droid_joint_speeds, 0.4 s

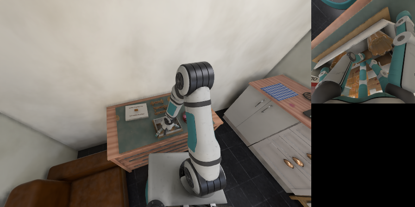R joints -12 36 134 -32 0 24, 440 80 46, 16 3 -99, 93 33 16, 3, tips 0 -5 145, 104 -35 136, 6 10 148, -7 9 149, -106 -34 134. Torso joints 838. Base. Camera 18 185 899, 64 -2 -77, -3 -100 0

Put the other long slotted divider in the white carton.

[0.00, -0.02, 0.01, 0.00, 0.01, 0.00, 0.96, 0.000, -0.009, 0.001, -0.003, 0.001, 0.001, 0.004, 0.009, -0.001, -0.005, 0.009, -0.002, 0.000, 0.000, 0.000, 0.000, 0.000, 0.000, 0.000]
